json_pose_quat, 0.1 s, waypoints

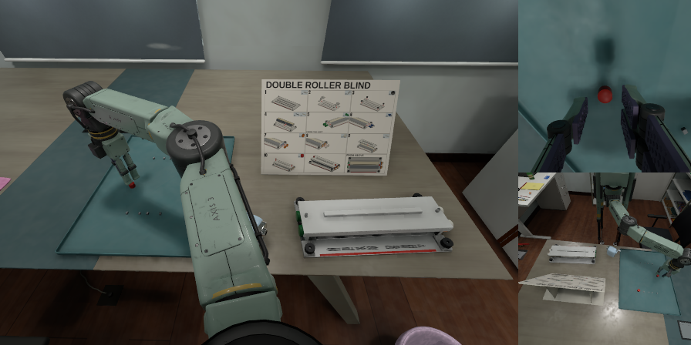R 759 424 811, 0 0 -100, -53 -85 0, 34. Base. Head 2 45. Camera 238 3 1345, 71 2 -70, 3 -100 0
{"arm": {"position": [0.759, 0.424, 0.811], "rotation": [0.001, -0.961, 0.278, 0.002], "gripper": 0.034}, "base": [0.000, 0.000, 0.000], "head": [0.031, 0.780]}

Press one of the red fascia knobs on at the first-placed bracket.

{"arm": {"position": [0.759, 0.424, 0.783], "rotation": [0.001, -0.960, 0.278, -0.002]}, "head": [0.033, 0.781]}
